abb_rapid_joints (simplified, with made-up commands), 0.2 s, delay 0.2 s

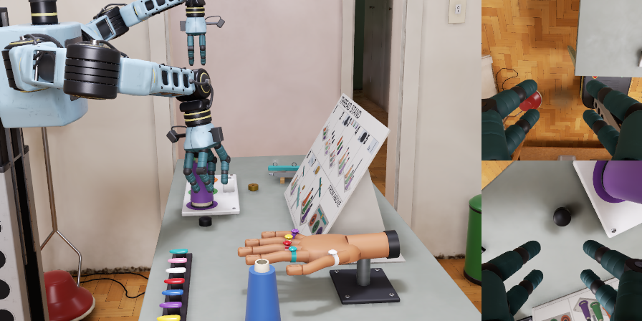R joints 96 58 -107 120 76 -79 7, 436 -225 104, 14 -9 -99, 55 84 0, 43, tips 18 -29 131, 19 30 131, -19 29 131, -19 -30 131. L joints 139 79 -117 101 -77 109 -68, 408 420 311, 0 0 -100, 0 -100 0, 50, tips 19 33 131, 19 -33 131, -19 -33 131, -19 33 131. Torso joints 670. Base. Camera 443 -1504 510, 5 96 -27, 100 -6 -3
T_ROB_R: MoveAbsJ [95.7,58.0,-106.9,120.2,76.4,-79.1,7.2], v10, fine, tool0;
T_ROB_R: g_MoveTo 43.3;
T_ROB_R: Set_thumb [18.4,-29.5,131.1];
T_ROB_R: Set_index [18.6,30.0,130.9];
T_ROB_R: Set_middle [-18.6,29.4,131.1];
T_ROB_R: Set_ring [-18.6,-29.5,131.3];
T_ROB_L: MoveAbsJ [139.1,79.0,-117.4,100.9,-77.3,108.9,-68.1], v10, fine, tool0;
T_ROB_L: g_MoveTo 50.0;
T_ROB_L: Set_thumb [18.6,32.8,130.8];
T_ROB_L: Set_index [18.6,-33.4,131.2];
T_ROB_L: Set_middle [-18.6,-33.4,131.2];
T_ROB_L: Set_ring [-18.6,32.5,131.0];
Set_torso [670.2];
Set_base [0.0,0.0,0.0];

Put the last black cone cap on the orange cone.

T_ROB_R: MoveAbsJ [91.5,56.4,-108.8,118.6,71.6,-76.2,12.1], v100, fine, tool0;
T_ROB_R: g_MoveTo 43.5;
T_ROB_R: Set_thumb [18.4,-30.1,131.3];
T_ROB_R: Set_index [18.6,30.4,131.1];
T_ROB_R: Set_middle [-18.6,29.5,131.3];
T_ROB_R: Set_ring [-18.6,-29.6,131.4];
T_ROB_L: Set_thumb [18.6,33.0,130.9];
T_ROB_L: Set_ring [-18.6,32.0,131.3];
Set_base [0.1,-0.2,0.0];
